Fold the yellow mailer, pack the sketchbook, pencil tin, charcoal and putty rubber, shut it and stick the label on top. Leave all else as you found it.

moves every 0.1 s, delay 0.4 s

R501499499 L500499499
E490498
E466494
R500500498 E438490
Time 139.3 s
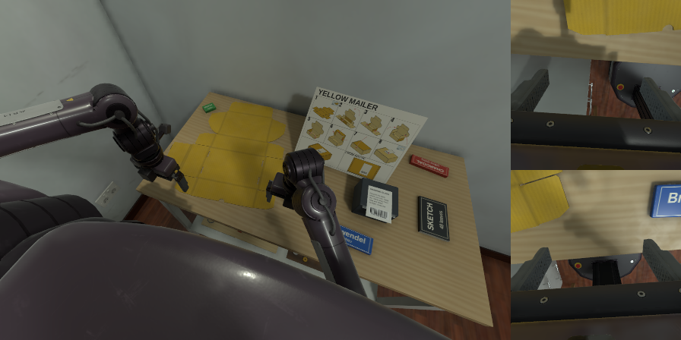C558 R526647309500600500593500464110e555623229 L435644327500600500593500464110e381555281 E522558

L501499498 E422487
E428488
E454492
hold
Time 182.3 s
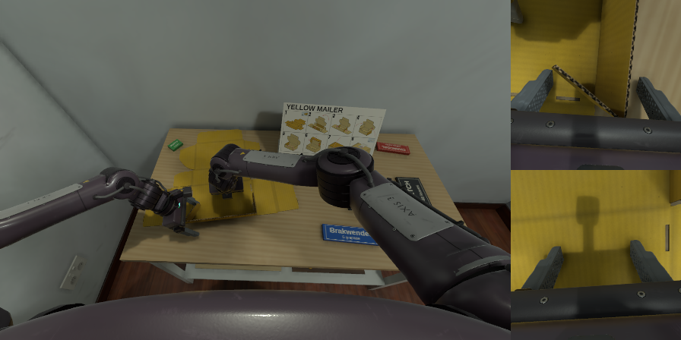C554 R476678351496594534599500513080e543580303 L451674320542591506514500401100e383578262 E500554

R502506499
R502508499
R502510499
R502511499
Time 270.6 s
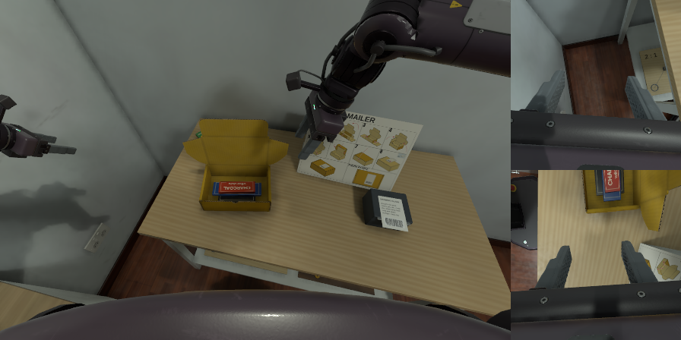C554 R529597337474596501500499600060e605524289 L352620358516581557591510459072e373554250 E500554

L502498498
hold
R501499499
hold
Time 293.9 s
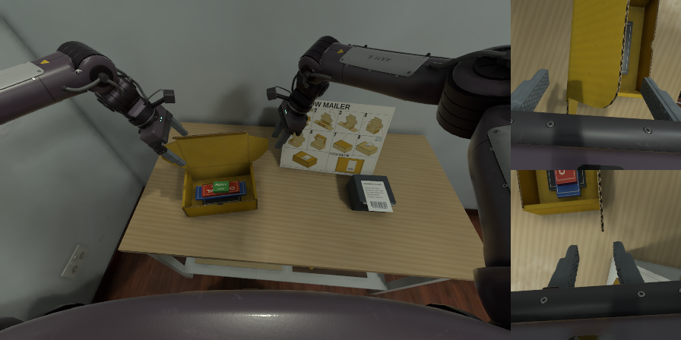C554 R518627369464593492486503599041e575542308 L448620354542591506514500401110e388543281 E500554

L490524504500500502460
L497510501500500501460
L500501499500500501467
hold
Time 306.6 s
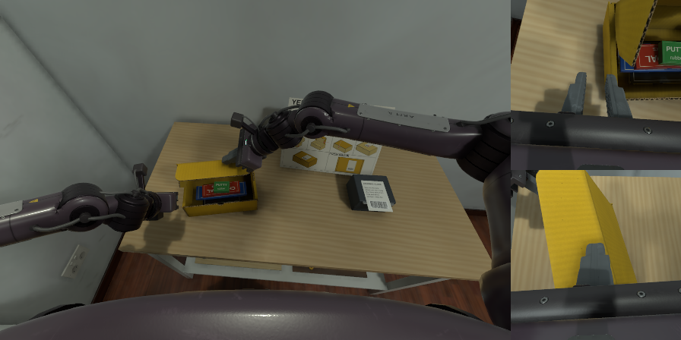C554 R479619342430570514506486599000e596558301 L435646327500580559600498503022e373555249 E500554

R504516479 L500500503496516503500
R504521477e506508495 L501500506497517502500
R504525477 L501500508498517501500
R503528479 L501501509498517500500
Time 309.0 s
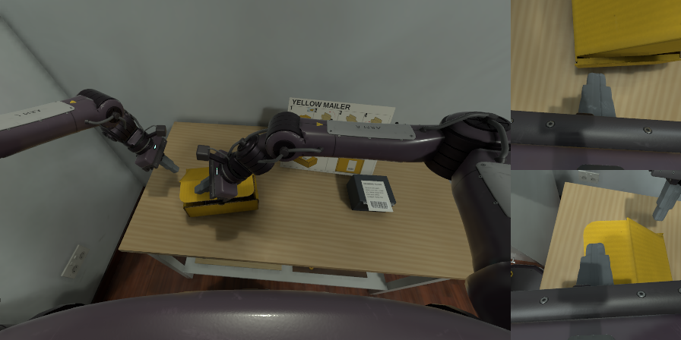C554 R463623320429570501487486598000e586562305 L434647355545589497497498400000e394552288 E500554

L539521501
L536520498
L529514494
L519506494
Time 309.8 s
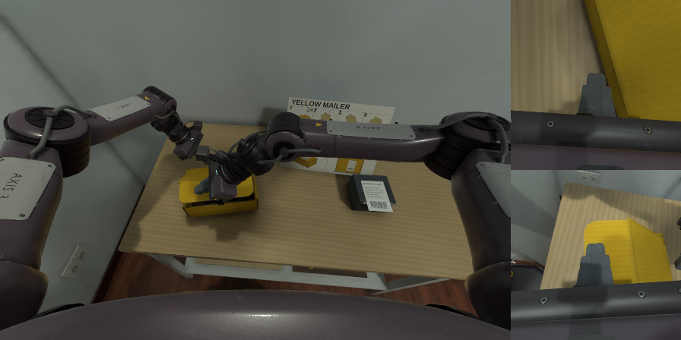C554 R463623319429570501487486598000e585562305 L457656368549587489478500403000e421561304 E500554

hold
hold
hold
R500499499 L500499497
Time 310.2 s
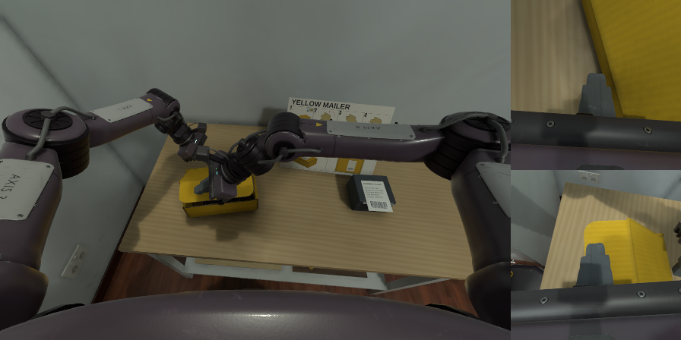C554 R463623319429570501487486598000e585562305 L461658367549587489478500402000e421562304 E500554

R500499500
hold
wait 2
R504509494500499500500 L503500494500498500500
R507519490500498500500e505506497 L505500491
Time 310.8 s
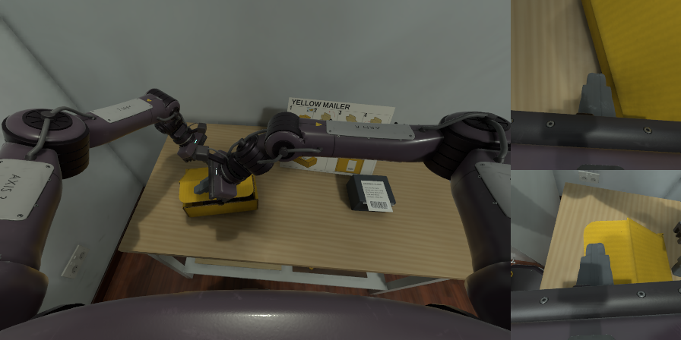C554 R463623319429570501487486598000e585562305 L460658367549587489478500402000e421562304 E500554

R505521493 L505499492500499500500
R502519498500499500500 L504499494500499500500
R501518499
R501517500
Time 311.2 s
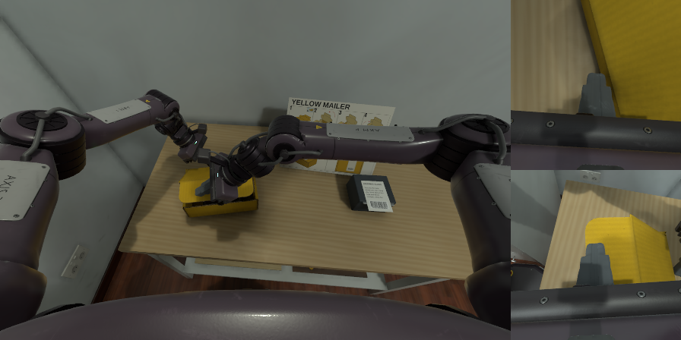C555 R464626318429570500486486598000e585563304 L461658366549587490480500402000e420562303 E500554

R501517501
R500517503
R500517505
R500515508 L501499498
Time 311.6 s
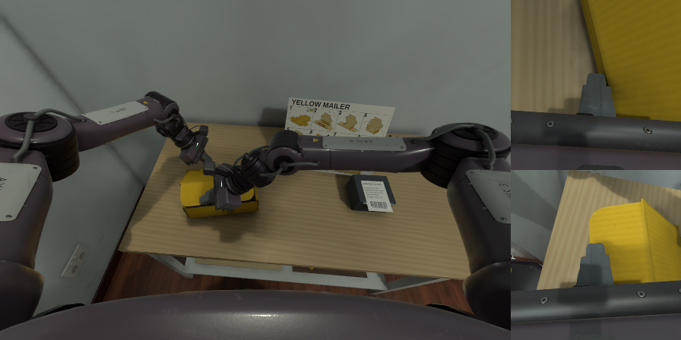C554 R464634317429570499485486598000e586567304 L462658365549587491481500402000e417562302 E500554

R499513513
R498510517
R499507515
R500506509
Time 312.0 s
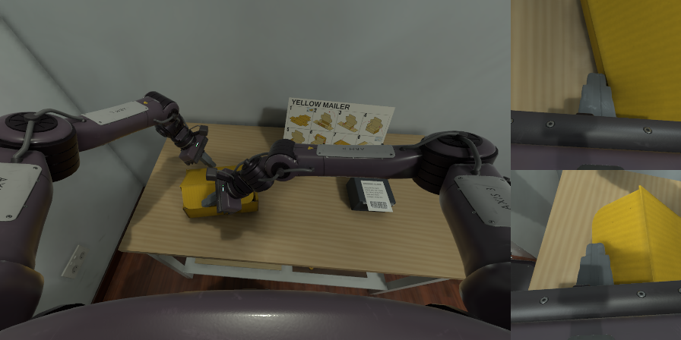C554 R464642319429570499485486598000e584571303 L462658365549587490481500402000e417562302 E500554

R501509504e495501501
R501511502
R501512500
R502512496499500501500
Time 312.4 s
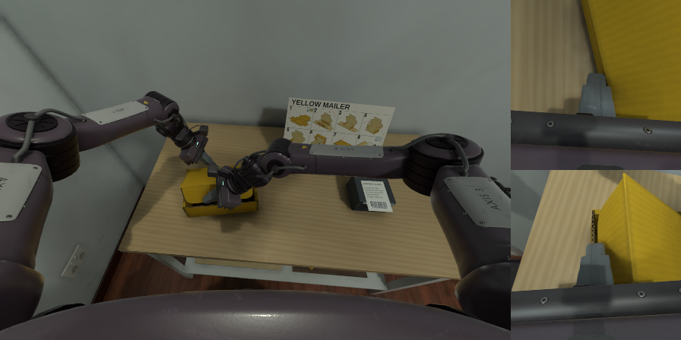C554 R463646325429570498484486598000e581572304 L462658365549587491481500402000e417562302 E500554

R503509491496500501500
R503505488492500500500
R503508487491500500500
R502513490491500500500
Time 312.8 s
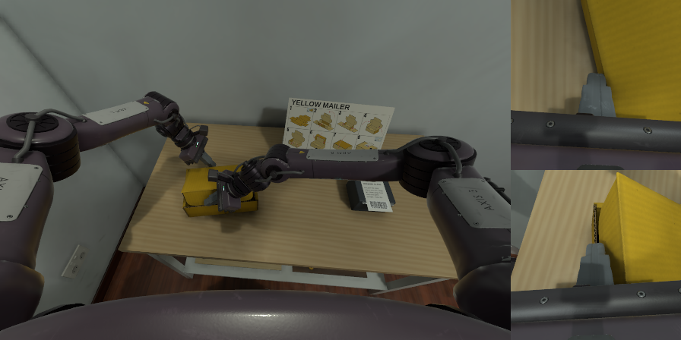C554 R463651324430571499485486598000e580574304 L462658366549587491481501402000e417562303 E500554

R501519494
R501520498498500500500
R501519499
R500515500 L501499498
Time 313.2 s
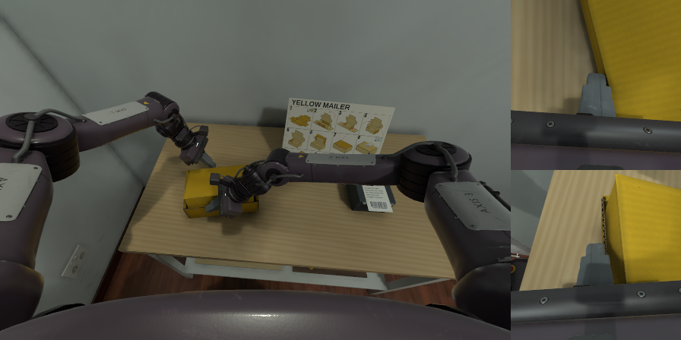C554 R464655320430571492485497599000e579576303 L462658365549587490481500402000e417562302 E500554

R500511498
R501508498
hold
R501502498
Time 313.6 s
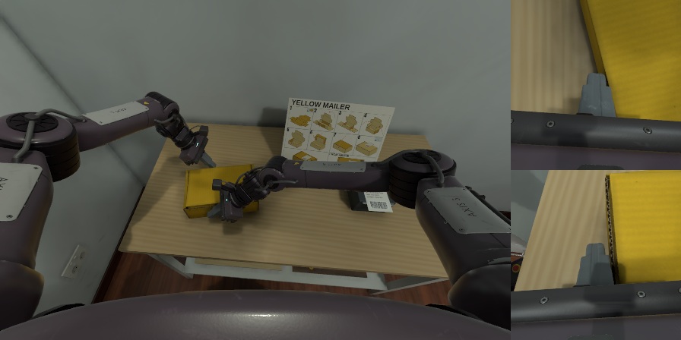C554 R464664319431571489485500599000e577580302 L462658365549587490481500402000e417562302 E500554

hold
hold
R501480496e505490504 L494484499500501500500
R502460493500501501535e514481505 L489469498e490480499
R509456494501502502500 L489468494500495502500
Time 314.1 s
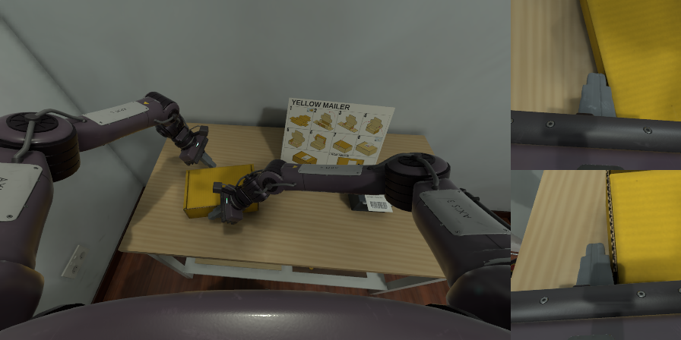C554 R464666319431571490485500599000e575582301 L462658365549587490481500402000e417562302 E500554

R518464493502502503500 L493475489500489504500
R530474496505502505500 L496481484500486504500
R541483498508502507500 L496486481500485504500
R547488498509502508500e549492471 L494488477500485504500
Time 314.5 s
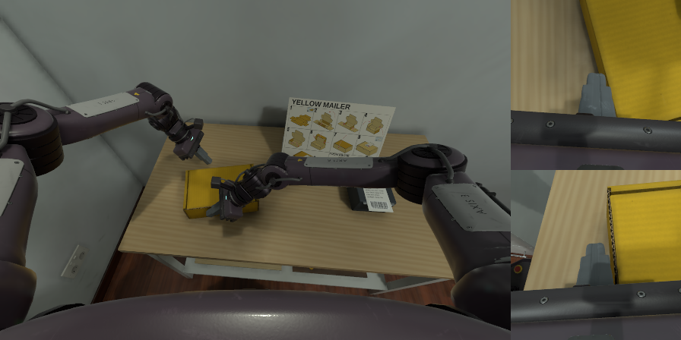C555 R465655317430571491486499599000e579577302 L459650364549587491481500402000e414557301 E500554

R548490498509502508500 L493488476501486503500
R548494499509503507500 L495492484500491501500
R548499499511504506500
R548505502513506504500 L500500500500500500500
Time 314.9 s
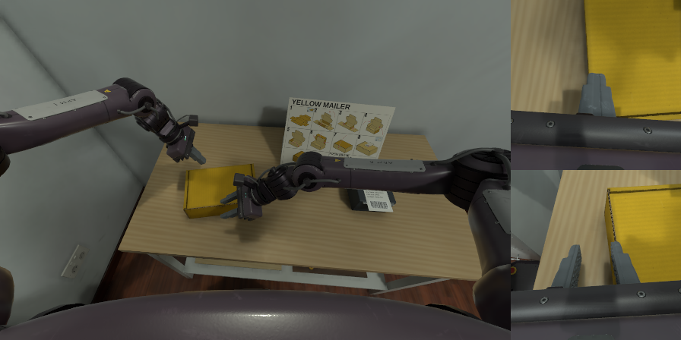C554 R480645316424566499490489599035e597573296 L456642358544590501503499400000e399553293 E500554

R548510502515507503500
R546512501516508502500
R546512501516508502500e516495468
R547513501516508502500e512494474
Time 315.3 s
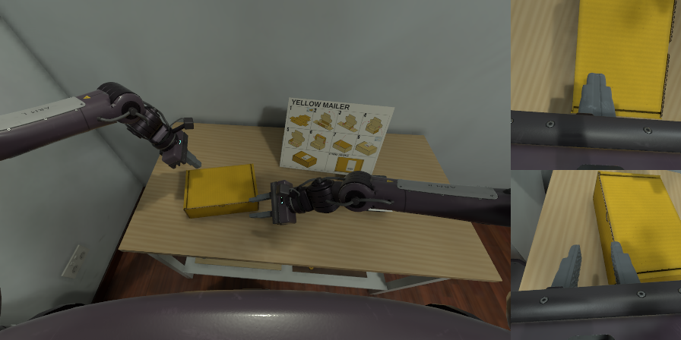C554 R498643317419558511496475597035e617570280 L454640353542590506514500401000e391553286 E500554

R547513502516508503500
R547512502517508503500
R547511501517508502500
R546510500516508502500
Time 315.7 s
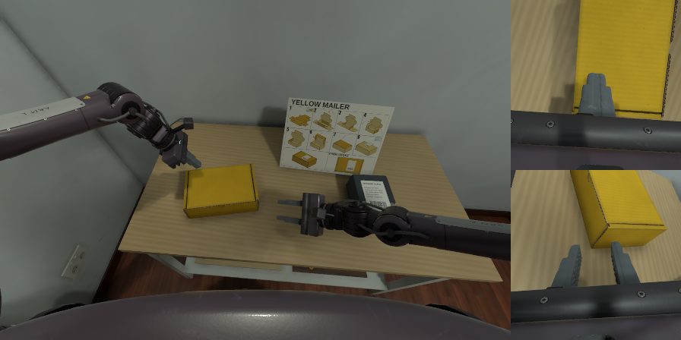C554 R522648318420548536510451586035e627567263 L454640353542591506514500401000e391553286 E500554

R546509500515508502500
R546505498514508497500
R545501496512509492500
R545497494510509489500
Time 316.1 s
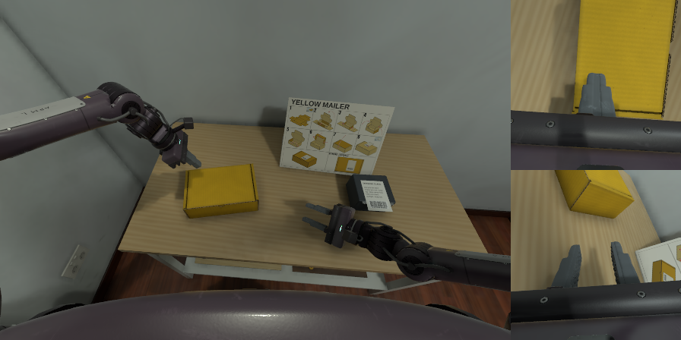C554 R541653319424535554520433572035e629567253 L454640353542591506514500401000e391553286 E500554

R544495493509509488500
R544495493509509487500
R544495494509509487500 L500500499
R545494493509509487500
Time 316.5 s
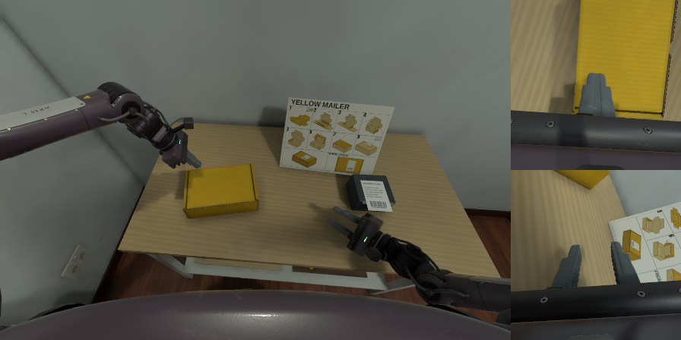C554 R564656318434526571523417552035e630569249 L454640353542591506514500401000e391553286 E500554

R545494493509509488500
R544494493509509488500
R541495495509509488500
R531500503508508490500
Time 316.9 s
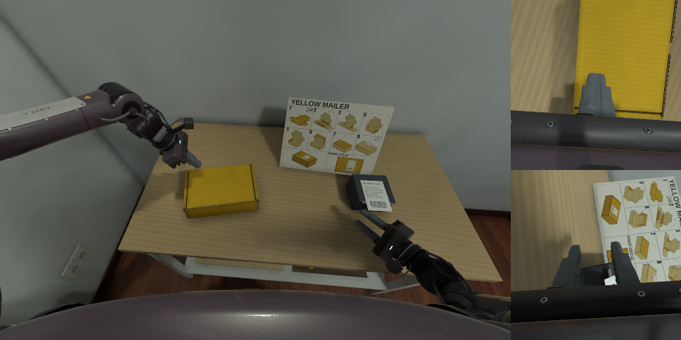C554 R584654316450527582511408537035e632564243 L454640353542591506514500401000e391553286 E500554

R519506511505505493500e496515512
R508505509502503496500e497510510
R502500504e499504504
Re500501500
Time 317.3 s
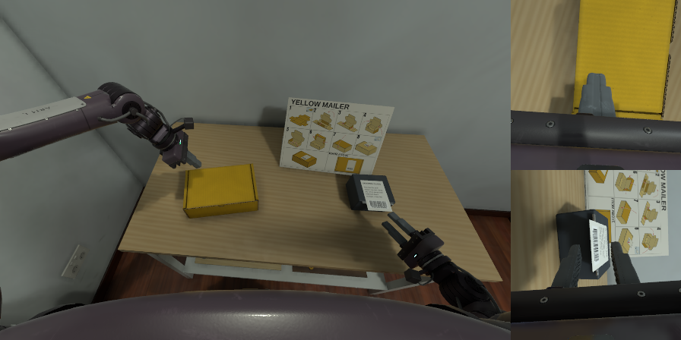C554 R604652314466523591498403523035e632563241 L454640353542591506514500401000e391553286 E500554

hold
hold
hold
hold
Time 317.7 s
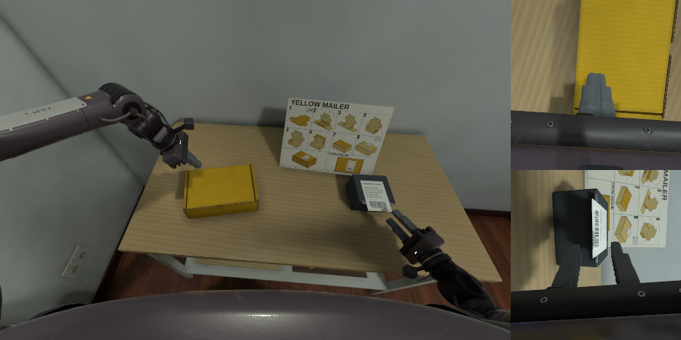C554 R607654317471521593494402520035e631566244 L454640353542591506514500401000e391553286 E500554

L499500500
R498500500 L498500500
hold
R499499499
L499500499
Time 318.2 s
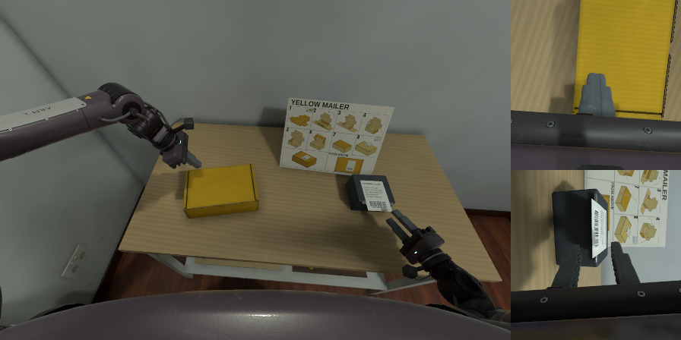C554 R607654317471521593494402520035e631566244 L454640353542591506514500401000e391553286 E500554

hold
R498500502501500500495
R494502508
R492503513500501500487
R493503515
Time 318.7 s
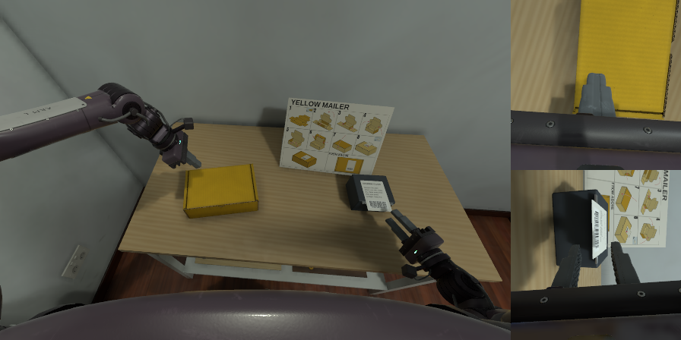C554 R607654318471521593494402520035e631566244 L454640353542591506514500401000e391553286 E500554

R495502513500500500485
R496501508 L499499499
R497500505
hold
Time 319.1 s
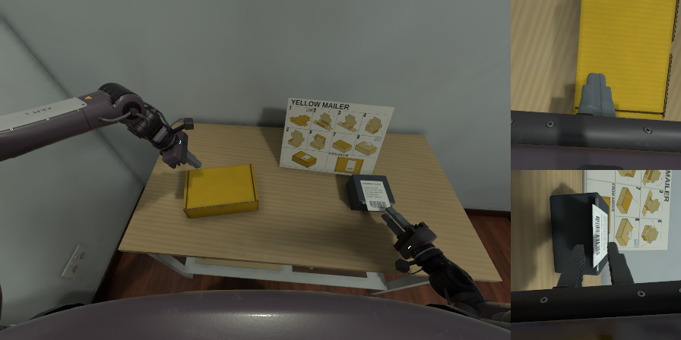C554 R605655321471521593494402520027e631568245 L454640354542591506514500401000e391553286 E500554

hold
R500499499500500500488
hold
hold
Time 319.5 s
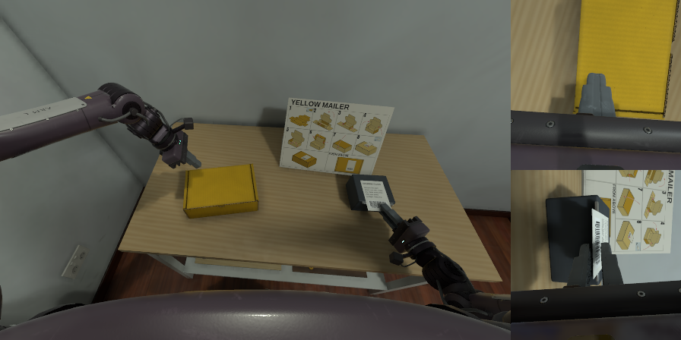C554 R603656326471521593494402520012e630570247 L454640353542591506514500401000e391553286 E500554

hold
hold
hold
R500500498
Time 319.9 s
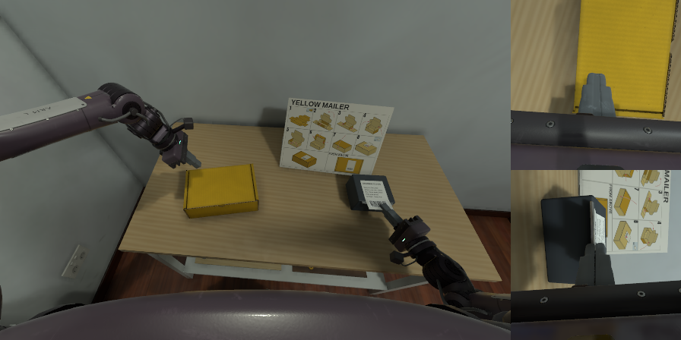C554 R604655326471519594495402519000e630570247 L454640354542591506514500401000e391553287 E500554

R500495498
R500488498
R499480497
R495473497
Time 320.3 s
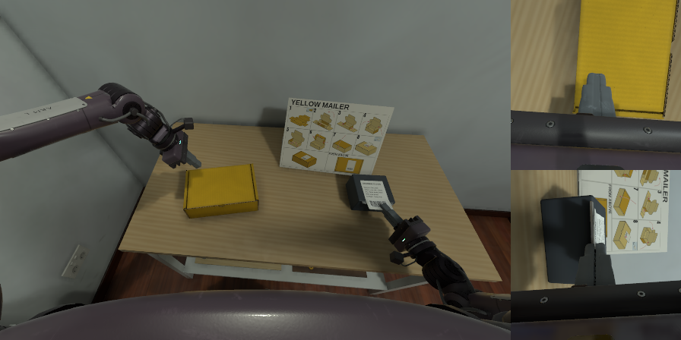C554 R604655326471519594496402518000e630570247 L454640354542591506514500401000e391553287 E500554

R489469499500500499500
R477478503500499499500
R466490506501498499500
R459499508502498499500
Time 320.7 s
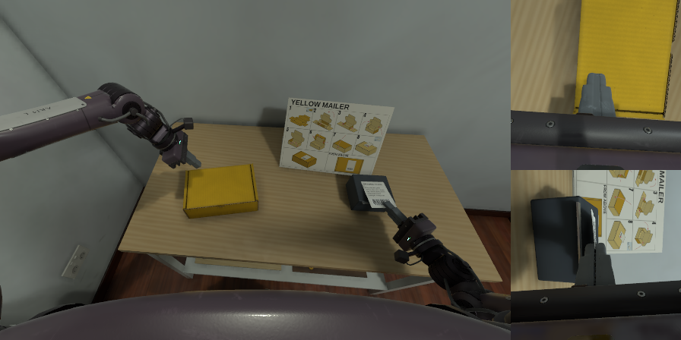C554 R603649325471521594494402520000e632564244 L454640353542591506514500401000e391553286 E500554

R454504508
R452503507501499499500
R452501505501498499500
R451499503501497500500e493519519
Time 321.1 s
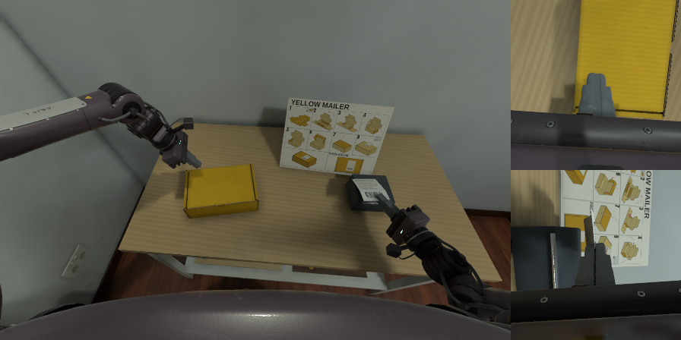C554 R594641327470521593493402519000e633558241 L454640354542591506514500401000e391553286 E500554

R451498502501497500500
R452497503501497500500
R452498502501497501500
R452498501501497501500
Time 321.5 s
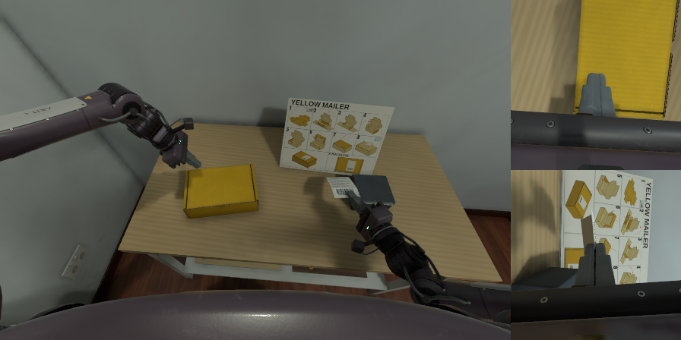C554 R571643330468519593491402517000e631567247 L454640353542591506514500401000e391553286 E500554

R452498501501497500500
R451497502501497500500e481522522
R452496503500497500500e479521523
R453496505499497500500e479519520
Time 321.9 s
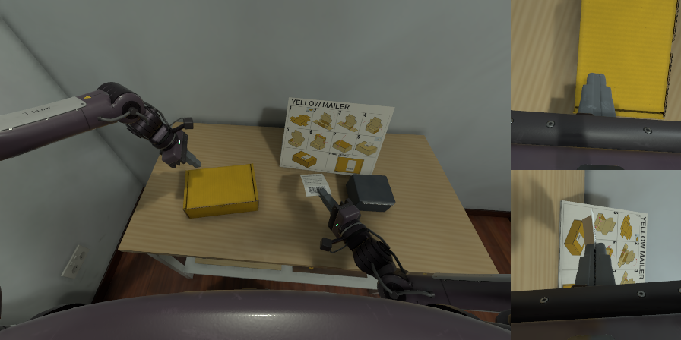C554 R549642331464518591491402515000e626576255 L454640353542591506514500401000e391553286 E500554

R453496506498497501500e477519519
R452495505498497501500e475518519
R453495505498497500500e473517519
R453496504498497500500e471516518
